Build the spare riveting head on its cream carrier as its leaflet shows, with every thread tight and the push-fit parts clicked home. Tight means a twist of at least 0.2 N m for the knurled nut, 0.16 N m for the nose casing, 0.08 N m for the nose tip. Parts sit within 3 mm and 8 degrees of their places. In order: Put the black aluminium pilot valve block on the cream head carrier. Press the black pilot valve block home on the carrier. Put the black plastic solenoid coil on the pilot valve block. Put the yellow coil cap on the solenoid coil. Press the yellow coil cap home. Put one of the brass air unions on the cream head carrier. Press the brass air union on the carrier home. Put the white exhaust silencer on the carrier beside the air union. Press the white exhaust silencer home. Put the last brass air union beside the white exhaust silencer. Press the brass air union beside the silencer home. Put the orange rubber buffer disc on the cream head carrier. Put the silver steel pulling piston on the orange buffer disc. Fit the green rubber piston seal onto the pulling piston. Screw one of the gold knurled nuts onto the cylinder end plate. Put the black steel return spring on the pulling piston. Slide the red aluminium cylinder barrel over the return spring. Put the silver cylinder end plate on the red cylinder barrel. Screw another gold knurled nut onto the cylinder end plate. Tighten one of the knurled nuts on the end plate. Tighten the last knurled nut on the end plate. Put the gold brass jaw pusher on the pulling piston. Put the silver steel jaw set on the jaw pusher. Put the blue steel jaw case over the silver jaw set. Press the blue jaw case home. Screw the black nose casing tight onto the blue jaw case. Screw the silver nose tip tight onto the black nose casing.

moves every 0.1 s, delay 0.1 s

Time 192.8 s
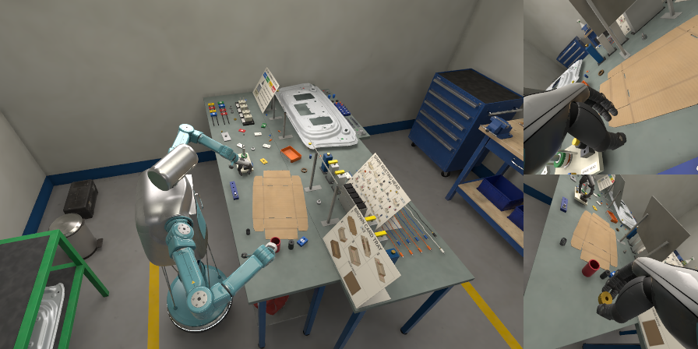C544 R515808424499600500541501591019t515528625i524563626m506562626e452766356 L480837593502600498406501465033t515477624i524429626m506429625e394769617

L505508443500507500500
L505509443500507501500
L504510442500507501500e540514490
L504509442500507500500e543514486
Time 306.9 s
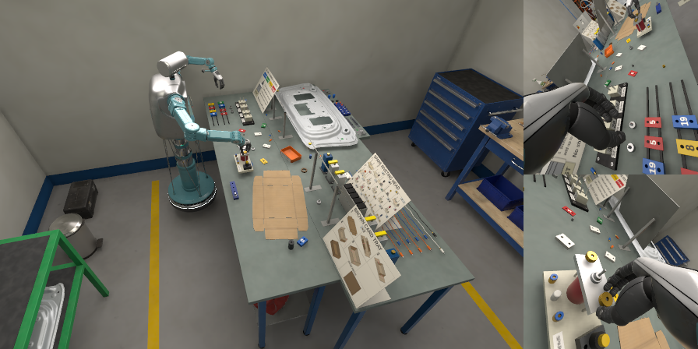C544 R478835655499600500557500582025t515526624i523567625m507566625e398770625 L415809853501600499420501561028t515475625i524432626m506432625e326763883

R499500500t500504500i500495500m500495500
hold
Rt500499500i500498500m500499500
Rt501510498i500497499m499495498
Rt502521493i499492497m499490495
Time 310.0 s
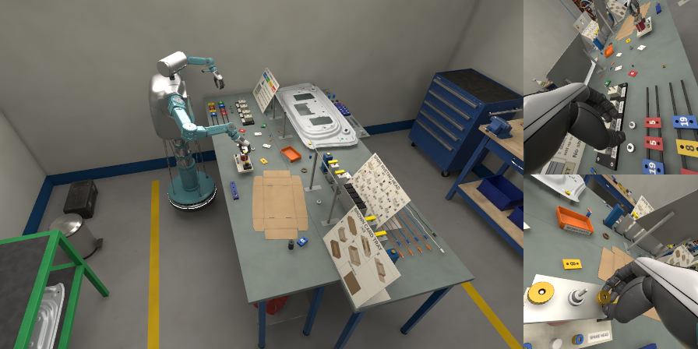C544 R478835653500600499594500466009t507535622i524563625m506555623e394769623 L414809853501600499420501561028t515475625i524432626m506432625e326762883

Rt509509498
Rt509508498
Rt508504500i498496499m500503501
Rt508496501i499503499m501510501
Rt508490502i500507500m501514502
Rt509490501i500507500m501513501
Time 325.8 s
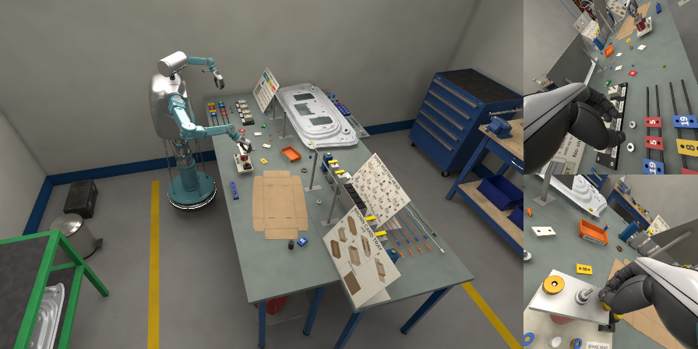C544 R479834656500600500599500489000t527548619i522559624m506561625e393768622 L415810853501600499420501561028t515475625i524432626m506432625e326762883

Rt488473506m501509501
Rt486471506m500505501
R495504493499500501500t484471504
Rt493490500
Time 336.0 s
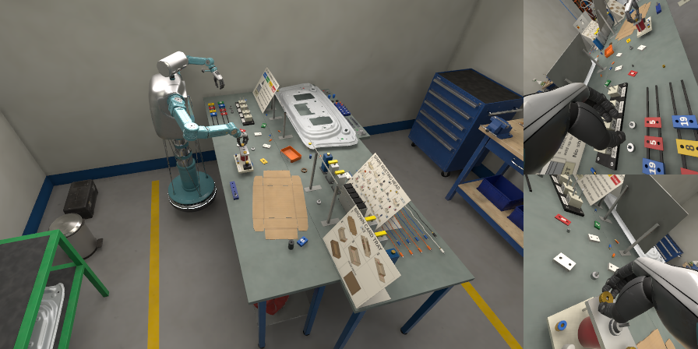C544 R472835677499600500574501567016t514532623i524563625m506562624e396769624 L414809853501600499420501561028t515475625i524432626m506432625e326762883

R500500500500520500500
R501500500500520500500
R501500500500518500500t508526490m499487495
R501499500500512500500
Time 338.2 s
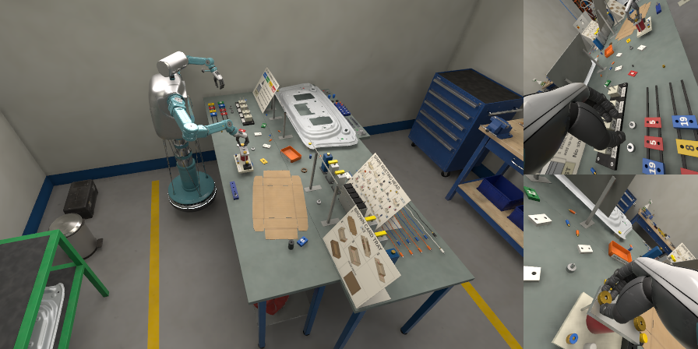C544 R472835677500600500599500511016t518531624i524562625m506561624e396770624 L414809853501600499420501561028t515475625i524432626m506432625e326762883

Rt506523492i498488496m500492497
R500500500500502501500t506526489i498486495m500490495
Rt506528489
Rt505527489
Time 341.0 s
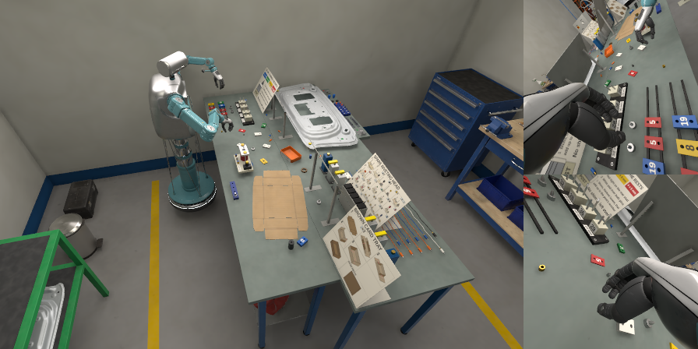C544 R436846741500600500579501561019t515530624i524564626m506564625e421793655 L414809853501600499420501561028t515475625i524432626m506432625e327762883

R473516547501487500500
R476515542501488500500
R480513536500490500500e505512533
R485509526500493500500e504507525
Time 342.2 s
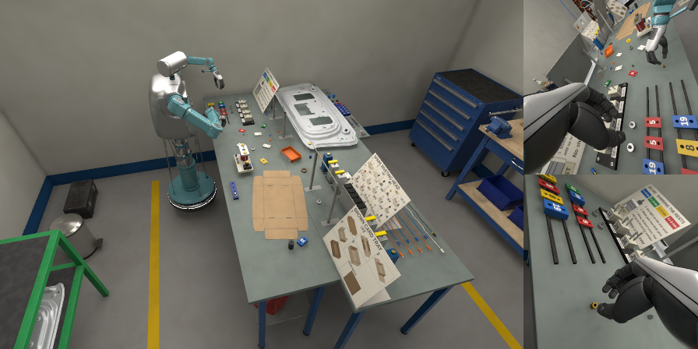C544 R422858766500600500562500578019t515530624i524564626m506564625e423803675 L414809853501600499420501561028t515475625i524432626m506432625e326762883

R500524499t500502500i500497500m500497500
R500521499t500504500i500494500m500495500
R500514500500500500500t500504500m500495500
R500507500t500504500i500494500m500495500
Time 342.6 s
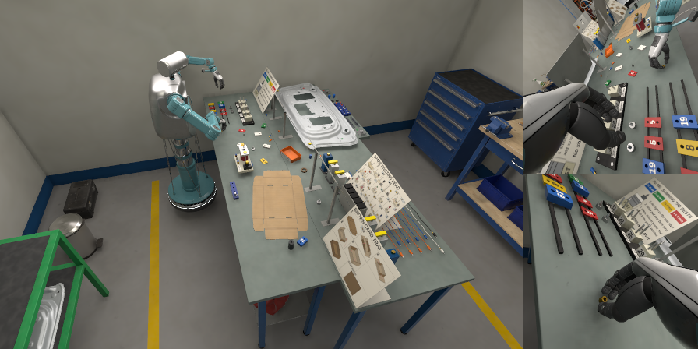C544 R422866766499600500562500578012t515533624i524559626m506560625e421807675 L414809853501600499420501561028t515475625i524432626m506432625e326762883

R500503500t500503500m500496500
Rt500503500
Rt500501499i500498499
Rt500504499i499496499m500498499
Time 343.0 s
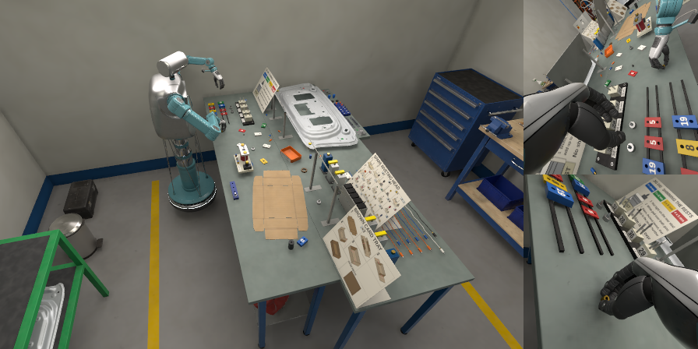C544 R423866766500600500562500578006t516535624i524556626m506556625e421807675 L414809853501600499420501561028t515475625i524432626m506432625e326762883

hold
Rm500498499
R500499499t500504499m500498499
R500494499i500496499
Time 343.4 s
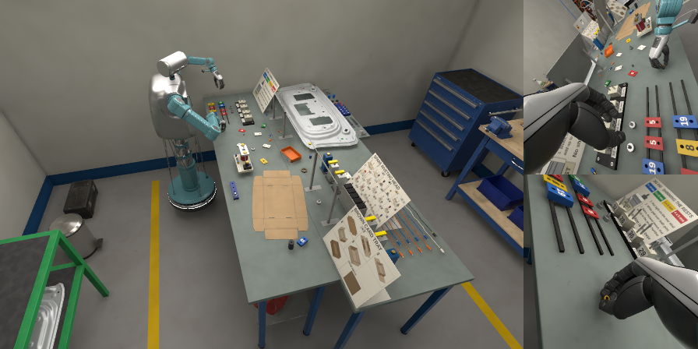C544 R422866766499600500562500578004t515536624i524555626m506555625e421807675 L414809853501600499420501561028t515475625i524432626m506432625e326762883

R501485498e507490499
R503477495500499500500m500498499
R507474487
R512473477
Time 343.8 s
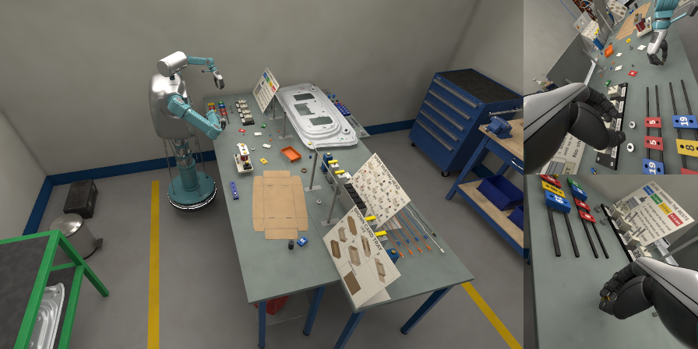C544 R424858763500600500562500579004t515536624i524554626m506555625e423802672 L414809853501600499420501561028t515475625i524432626m506432625e326762883

R518474467500499500500
R521478459
R524481454500498500500
R525482452
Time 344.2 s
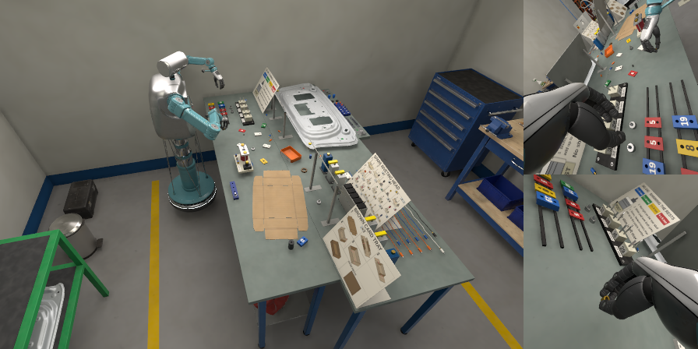C544 R432849747500600500560500580004t515536624i524554626m506555625e421791654 L414809853501600499420501561028t515475625i524432626m506432625e326762883

R525482452499498501500t502505499i499498499e483466456
R525482452499498501500e481466462
R526482452500498500500e477469465
R525483452
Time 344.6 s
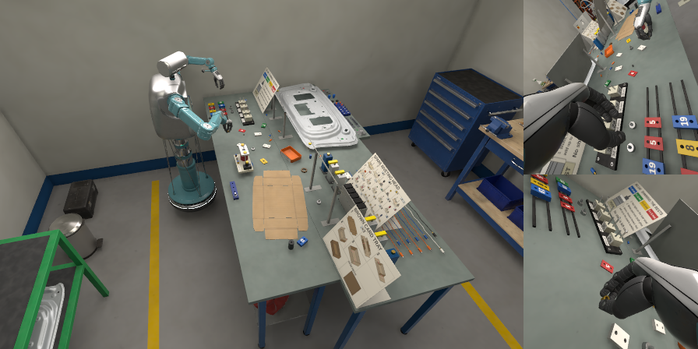C544 R443841727500600500558500582004t516536624i524555626m506555625e413777637 L414809853501600499420501561028t515475625i524432626m506432625e326763883

R525482452500499500500
R525482452500498500500
R526482452
R525483452500498501500
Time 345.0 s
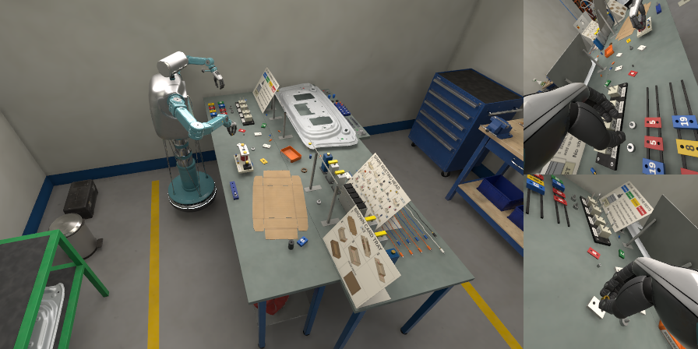C544 R453833706500600500556500583004t516537624i524555626m506555625e402769627 L414809853501600499420501561028t515475625i524432626m506432625e326763883

R525483452499498501500
R525482453499498500500
R525482453500498500500
R525483452500498500500
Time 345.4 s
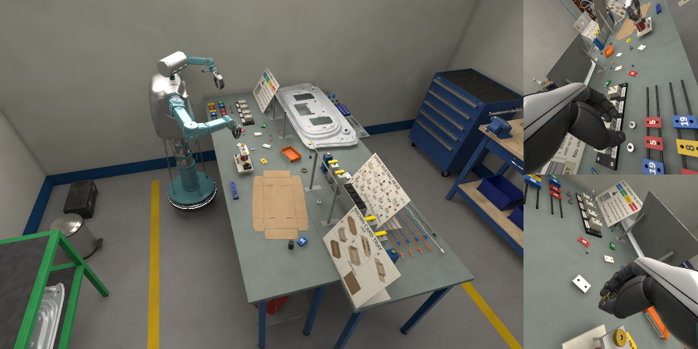C544 R464826686499600500554500584004t516537624i524555626m506555625e396766624 L414809853501600499420501561028t515475625i524432626m506432625e326763883

R524485454500498500500
R521489459499498500500
R517496467
R513502476
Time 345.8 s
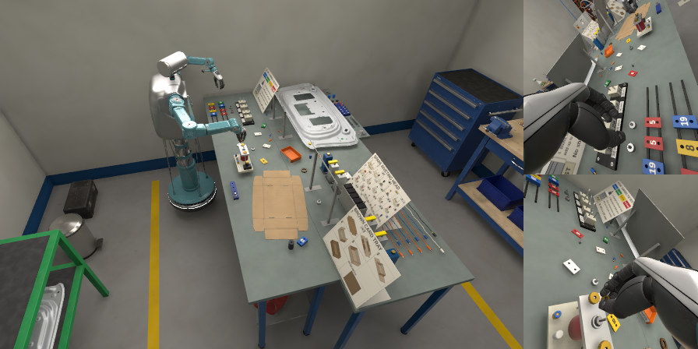C544 R473822668499600500552500585004t516537624i524555626m506555625e396766624 L414809853501600499420501561028t515475625i524432626m506432625e326763883

R508507485
R503509493500500500500
R501507498
R500504500
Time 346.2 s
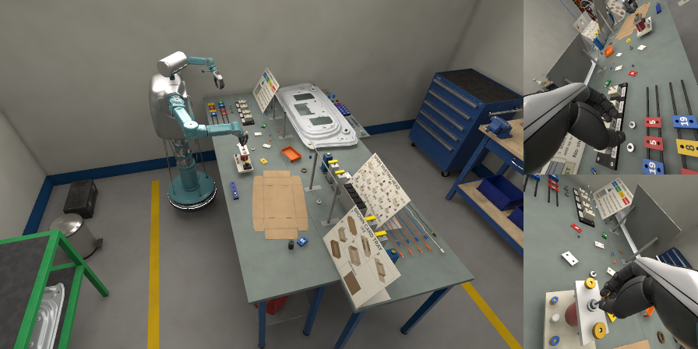C544 R475824665499600500552500585004t516537624i524555626m506555625e397767624 L414809853501600499420501561028t515475625i524432626m506432625e326763883

hold
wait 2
R500501501
R500504501
R500508501501500499500
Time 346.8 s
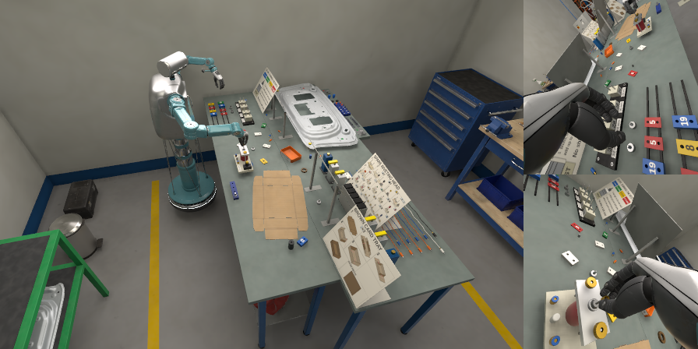C544 R475825665499600500552500585004t516537624i524555626m506555625e397767625 L414809853501600499420501561028t515475625i524432626m506432625e326763883

R500510501
R500511500
R500510500
R500509500
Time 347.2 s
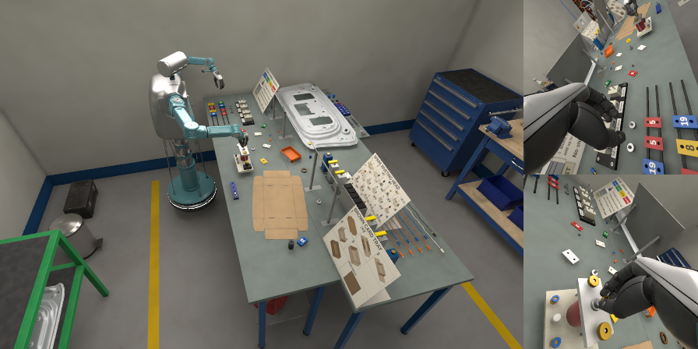C544 R475829665500600501552499585004t516537624i524555626m506555625e398768625 L414809853501600499420501561028t515475625i524432626m506432625e326763883

R500507500
R500504500
hold
hold
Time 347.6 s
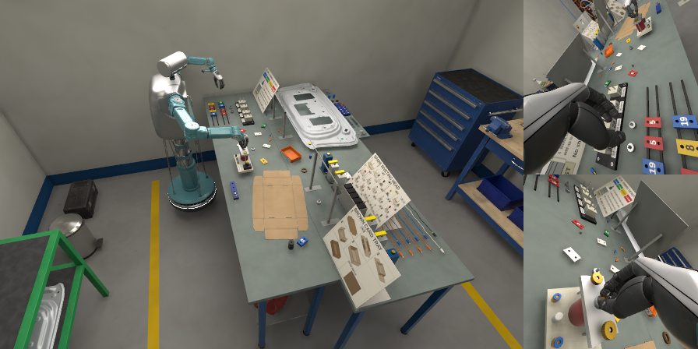C544 R475831665500600501552499585004t516537624i524555626m506555625e398768625 L414809853501600499420501561028t515475625i524432626m506432625e326763883

Rt500502499i500498499m500499500
R500500500500499500500t501500500i500500501m500499500
Rt500499500i500501500m500501500
Rt500498500i500502500m500502500
R500496500t500498500i500503499m500503500
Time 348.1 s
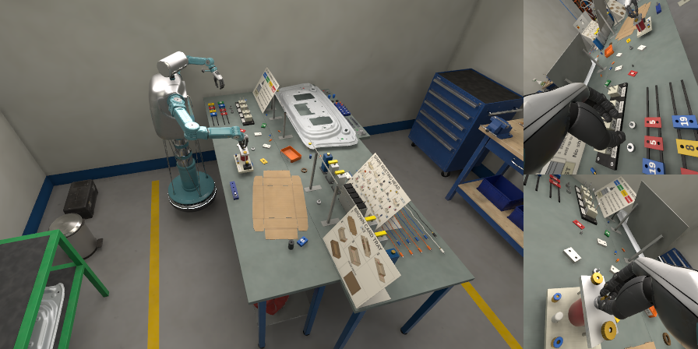C544 R475831665500600501551499586006t516535624i524556626m507556625e398768625 L414809853501600499420501561028t515475625i524432626m506432625e326763883

R500491500500501500500t500497500i500503500m500503500
R500485503500502500500t500497500i500506500m500505500
R500483508500503500500t500499500i500504500m500503500e500493499
R499486517499506501500t499497500i499505500m500504500
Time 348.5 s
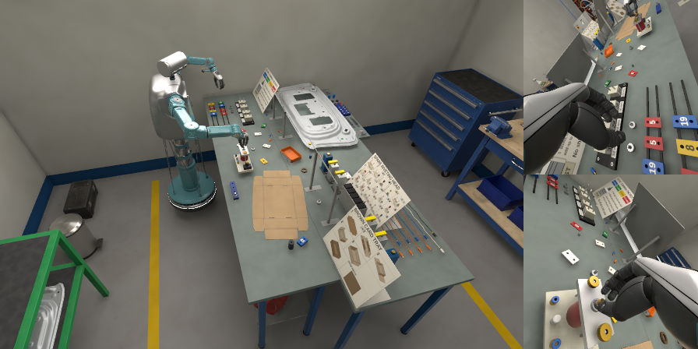C544 R475825668500600501554499584015t516532624i524562626m507561625e397767624 L414809853501600499420501561028t515475625i524432626m506432625e326763883

R499492525499509500500m500503500
R498503535500513500500i500502500
R498512543500517500500t500499500
R497517548500518500500
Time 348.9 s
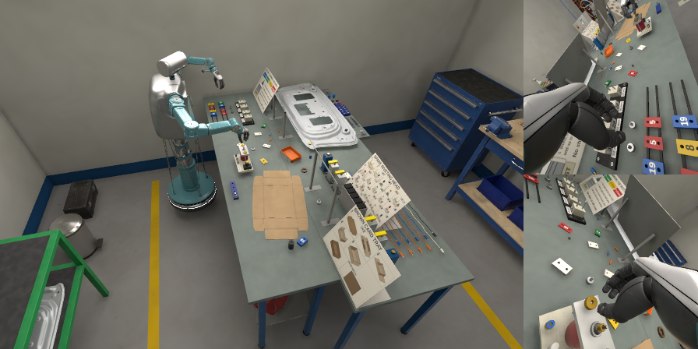C544 R474827680500600500568501573019t515530624i524564626m507564625e399767625 L414809853501600499420501561028t515475625i524432626m506432625e327762883

R497519550500519500500
R497520550500519500500
R497519550501519500500e528510522
R497519549501519499500
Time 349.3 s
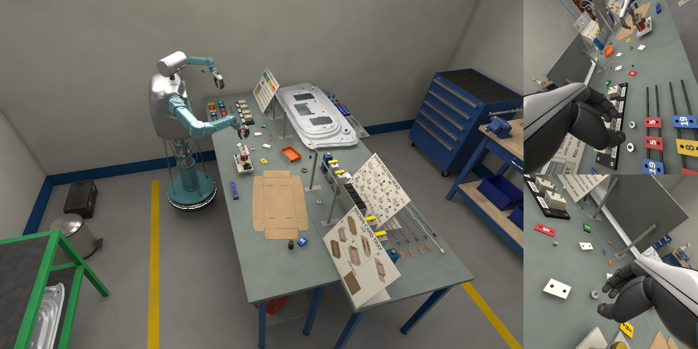C544 R473835701499600500585501553020t515530624i524564626m507564625e409771632 L414809853501600499420501561028t515475625i524432626m506432625e327763883

R498518549500519499500
R498519549500519500500
R498519550500519500500
R498520549500520499500
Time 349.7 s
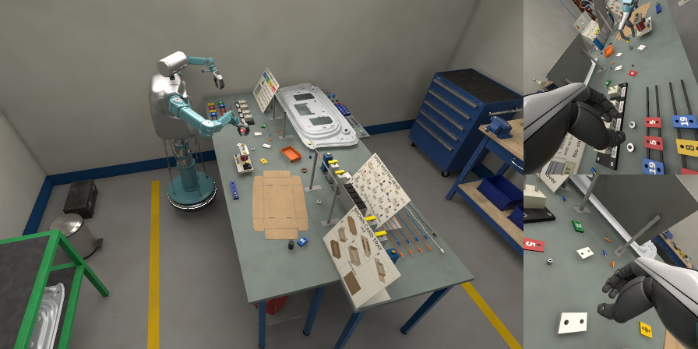C544 R472843722499600500596501528020t515530624i524564626m507564625e422779648 L414809853501600499420501561028t515475625i524432626m506432625e327763883

R497520549500519499500e524522554
R497519549500519500500
R497518548500518500500
R497517542500516500500
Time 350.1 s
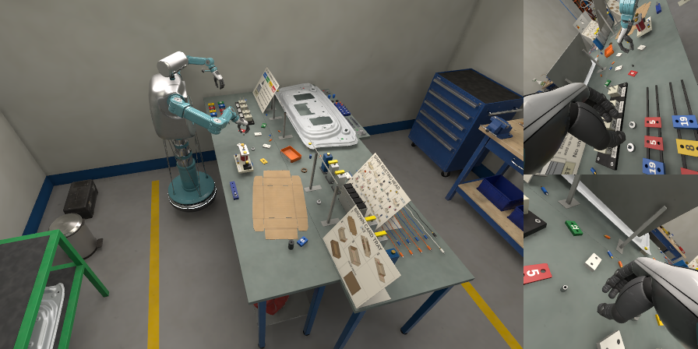C544 R471851743499600500600501501020t515530624i524564626m507564625e430789672 L414809853501600499420501561028t515475625i524432626m506432625e327763883

R498514535500513500500
R498509525500510499500
R499506516500506499500
R499503507
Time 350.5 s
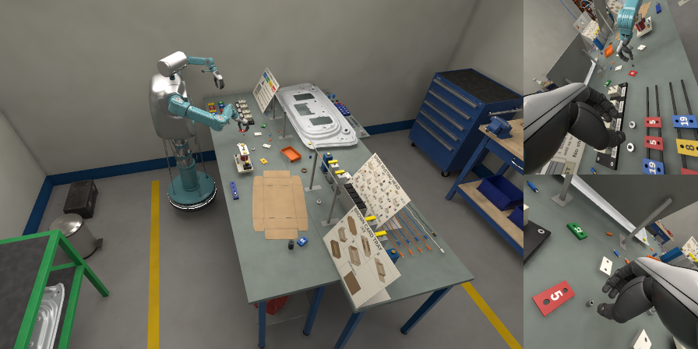C544 R470855754499600500599500486020t515530624i524564626m507564625e431794686 L414809853501600499420501561028t515475625i524432626m506432625e327763883

R500501502500501500500
hold
hold
R500506500
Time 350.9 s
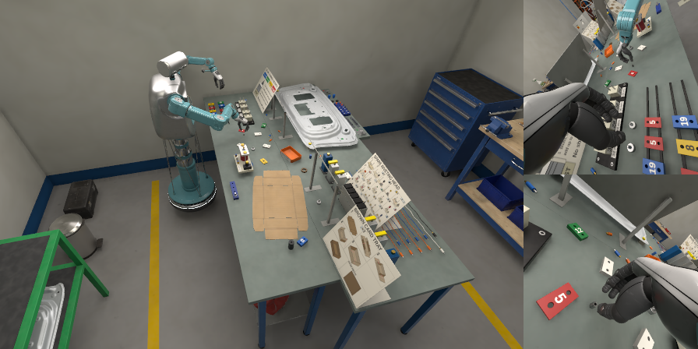C544 R470855755499600500599501485020t515530624i524564626m507564625e430794687 L414809853501600499420501561028t515475625i524432626m506432625e327763883

R500513499e499502502
R500521499
R500524500t500502500i500496500m500498500
R500522500t500505500i500494500m500495500
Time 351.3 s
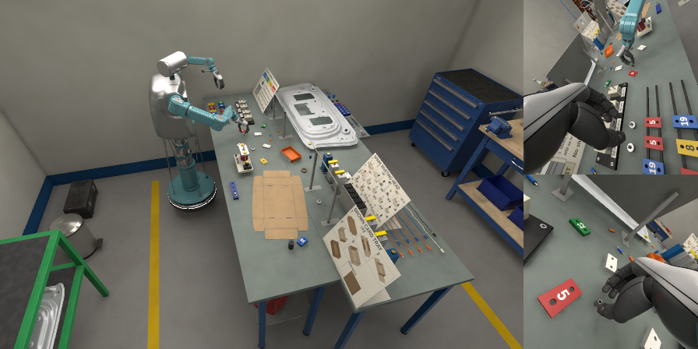C544 R470863755499600500599501485019t515530624i524564626m507564625e429797689 L414809853501600499420501561028t515475625i524432626m506432625e326762883

R500514500i500494500
R500506500t500504500i500494500m500495500
R500502500500499500500t500504500m500496500
Rt500501500i500498499m500499500
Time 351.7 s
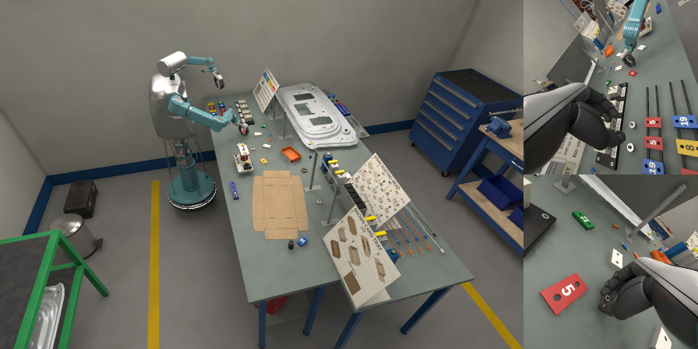C544 R470866755500600500599500485007t515535624i524557626m507558625e428798689 L414809853501600499420501561028t515475625i524432626m506432625e326762883

Rt500504499i499497499m500498499
Ri499497499
Rt501505498i499497499m500498499
Rt501504499
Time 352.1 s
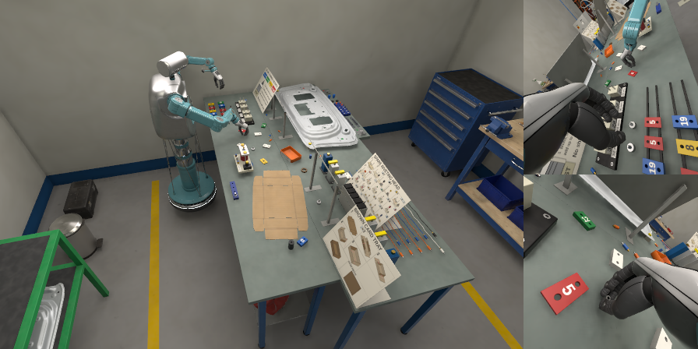C544 R470867755500600500599500486005t515537624i524555625m507557625e428798689 L414809853501600499420501561028t515475625i524432626m506432625e326762883

R499499499
R499494499
R500485498
R501477494500501500500
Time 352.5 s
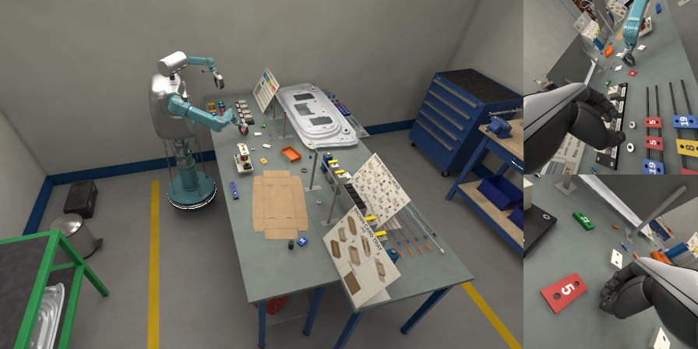C544 R470864754499600500599501486004t515537624i524555625m507557625e429797688 L414809853501600499420501561028t515475625i524432626m506432625e326762883

R502472485500502500500e506485483
R502470474500502500500e505482473
R502471464500503500500e502483464
R502474455500504501500e498484458
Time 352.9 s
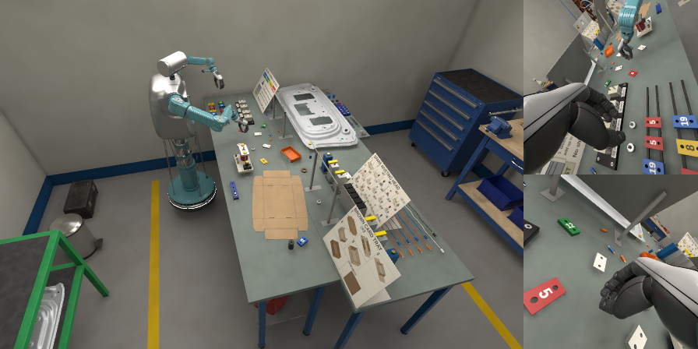C544 R471852744500600500599500483004t515537624i524555625m507557625e430791677 L414809853501600499420501561028t515475625i524432626m506432625e326762883

R503477449499505501500e494484455
R503478447499504500500e490484455
R503478447500504500500e486483455
R503478447500505500500e483482457
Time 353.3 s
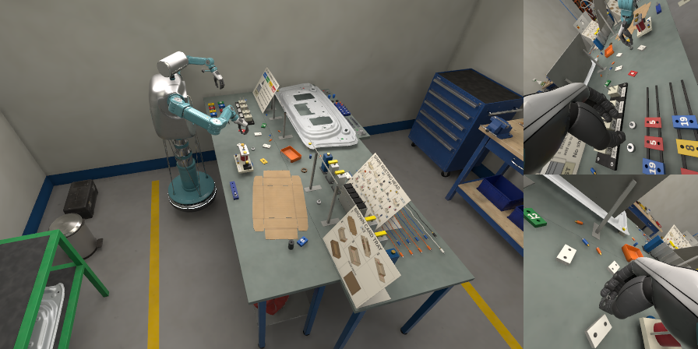C544 R472842723500600500597500477004t515537624i524555625m507557625e426784658 L414809853501600499420501561028t515475625i524432626m506432625e326763883

R503478447500505501500
R503478448500505501500
R503478447499505500500
R503478447499505500500
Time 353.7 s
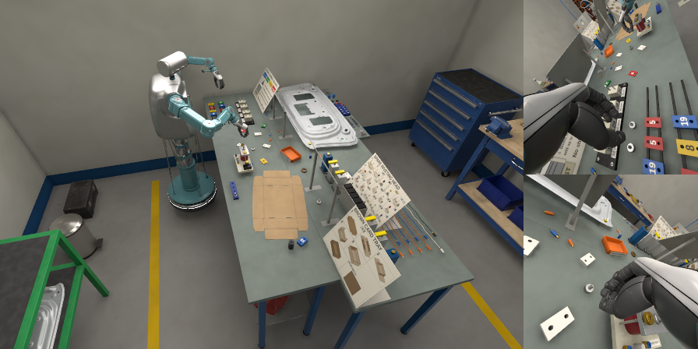C544 R473833700500600500595500470004t515537624i524555625m507557625e417777642 L414809853501600499420501561028t515475625i524432626m506432625e326762883

R502478447500504500500
R502478447500504500500
R503480450500504500500
R503485454500504501500
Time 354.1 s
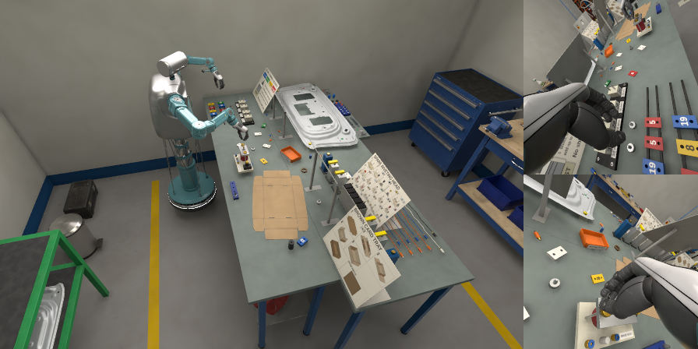C544 R474824678500600500593500464004t515537624i524555625m507557625e405770629 L414809853501600499420501561028t515475625i524432626m506432625e326762883

R502492463499504500500
R502499473499503500500
R501505484
R500508493
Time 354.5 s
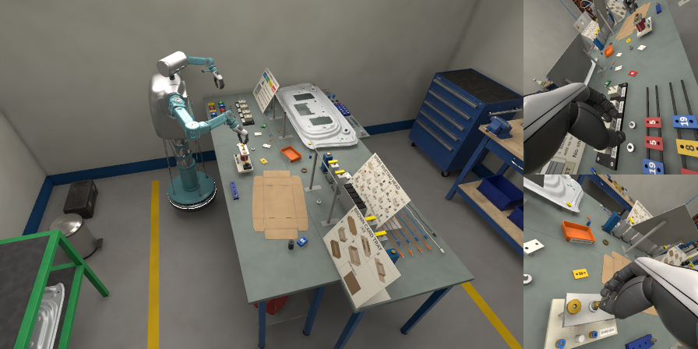C544 R475823666499600500592501460004t515537624i524555625m507557625e399768625 L414809853501600499420501561028t515475625i524432626m506432625e326762883

R500507498
hold
R500501500
hold
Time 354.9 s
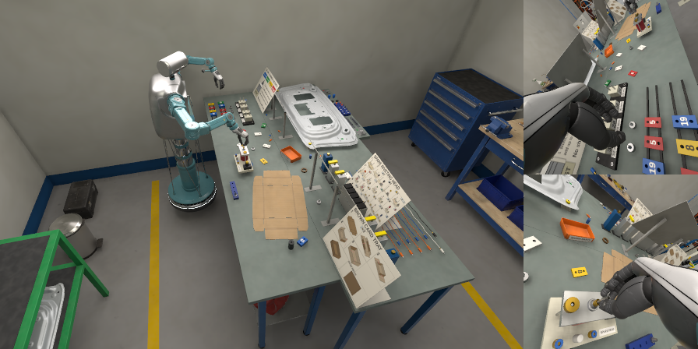C544 R475825666499600499592501460004t515537624i524555625m507557625e399768625 L414809853501600499420501561028t515475625i524432626m506432625e326762883

hold
R501502501501500500500
R501504501
R500506501
R500507501
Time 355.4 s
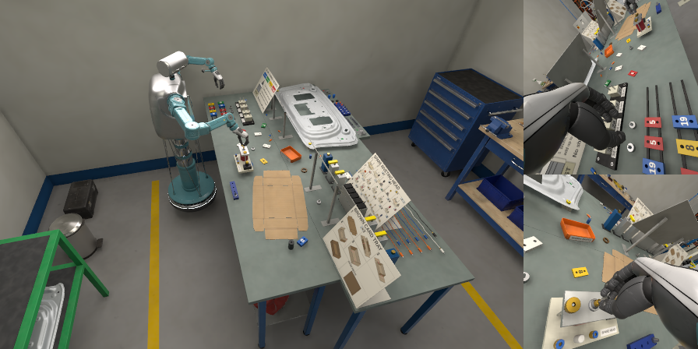C544 R475826666499600500592501460004t515537624i524555625m507557625e399769625 L414809853501600499420501561028t515475625i524432626m506432625e326762883

R500508500
R500507500
hold
hold
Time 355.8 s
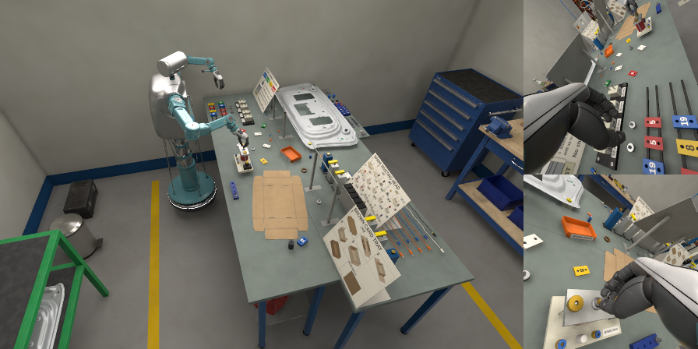C544 R475828666499600500592501460004t515537624i524555625m507557625e399769626 L414809853501600499420501561028t515475625i524432626m506432625e326762883

hold
Rt500502500i500499500
Rt500499500i500499500m500499500
Ri500501500m500501500
Rt500498500i500502500m500502500
R500496500t500498500i500503500m500503500
R500491500t500497500i500503500m500503500
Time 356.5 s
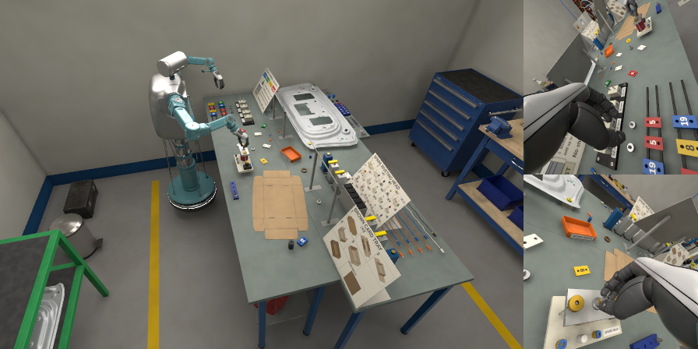C544 R475828666499600500592501460008t515535624i524557625m507558625e399769626 L414809853501600499420501561028t515475625i524432626m506432625e326762883

R499484501500498500500i500505500m500503500
R498480503500495500500
R496478506500490500500t500493500i500508500m500507500
R493479509500484500500t500488500i500512500m500512500
